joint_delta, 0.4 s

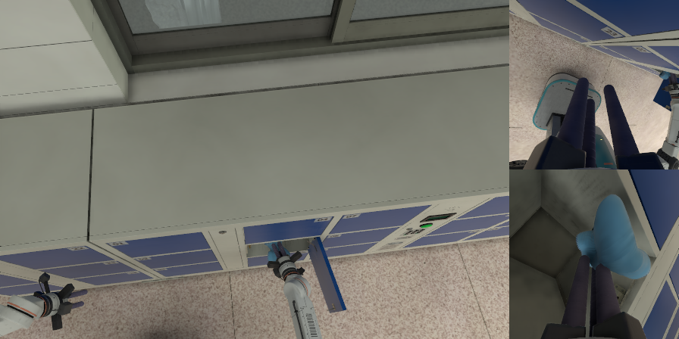R joints 146 86 15 102 -60 -19 65, 670 -476 478, 77 32 -55, -51 -21 -83, 13. L joints 132 70 92 131 -21 -112 -32, 401 197 760, 24 -24 -94, 66 -67 34, 30. Torso joints 271. Camera 343 -408 2153, 37 3 -93, 6 -100 0

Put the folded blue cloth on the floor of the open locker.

R455462515488585550415495
